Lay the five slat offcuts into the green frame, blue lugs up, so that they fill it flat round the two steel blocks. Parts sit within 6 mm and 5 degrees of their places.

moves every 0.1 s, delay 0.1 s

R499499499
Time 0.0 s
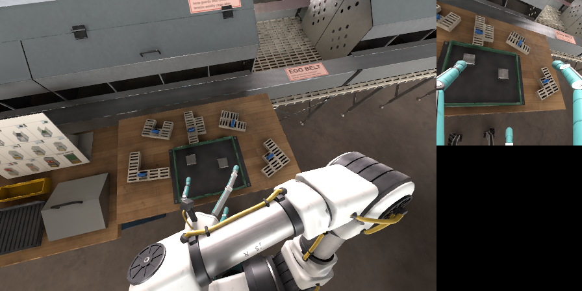C569 R499622262518574565597497477175t500404700i583548700m417548700e564566256

R501500505500502502500t500506500i495497500m505497500
R504501515501505504500t500512500i490494500m510494500
R508503530501509508500t500512500i490494500m510494500
R511504542500512511500t500511500i491495500m509495500
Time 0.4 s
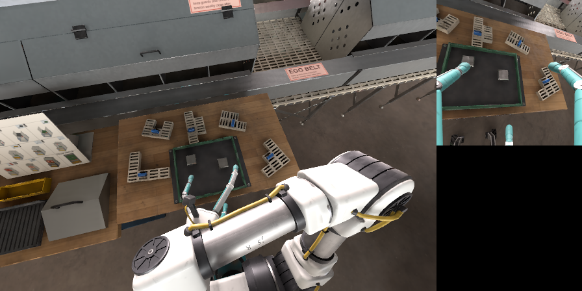C569 R500623265518574565596500474161t500414700i575543700m425543700e566567257

R513506551499514513500t500511500i490495500m510495500
R515508555499515514500t500511500i491495500m509495500
R515509557498516514500t500511500i491495500m509495500e535526518
R516510557498517515500t500511500i491494500m509494500e533526516
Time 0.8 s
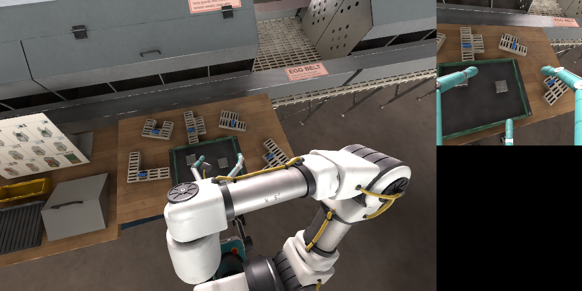C569 R504626281517578561590513458133t500428700i563537700m437537700e575573262

R515511557497517515500t500511500i491494500m509494500e530527515
R515512557496518514500t500511500i490494500m510494500e526527515
R515514557495518514500t500511500i490495500m510495500
R515515557494519514500t500511500i490495500m510495500
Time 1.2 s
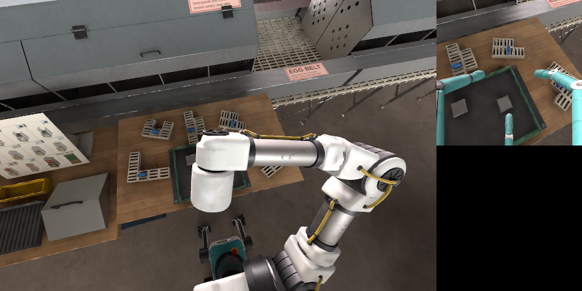C569 R509630300515583554576525440105t500443700i551529700m449529700e585582267

R515516556494519514500t500512500i490494500m510494500
R515517555493520514500t500512500i490494500m510494500
R514519554493521513500t500512500i490494500m510494500
R515520553492522513500t500512500i489494500m511494500
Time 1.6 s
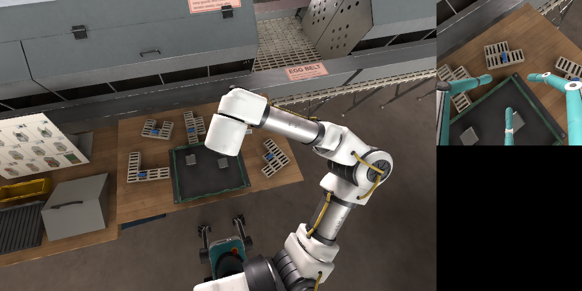C569 R514636319512589543556530423075t500458700i538522700m461522700e590591272

R514522552491523513500t500512500i489494500m511494500
R514524550489524513500t500511500i489494500m511494500
R513526548488526512500t500506500i495497500m505497500e490523516
R511528544486527511500t500503500i495497500m505497500e485523516
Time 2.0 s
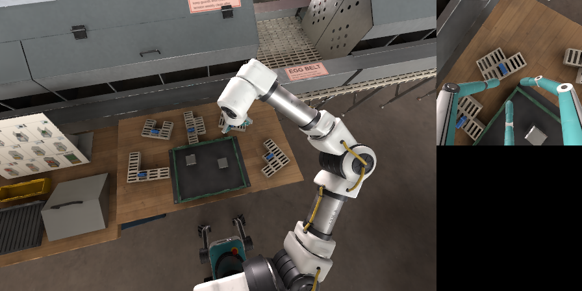C569 R519644335508595529529526408044t500474700i525515700m475515700e591599277

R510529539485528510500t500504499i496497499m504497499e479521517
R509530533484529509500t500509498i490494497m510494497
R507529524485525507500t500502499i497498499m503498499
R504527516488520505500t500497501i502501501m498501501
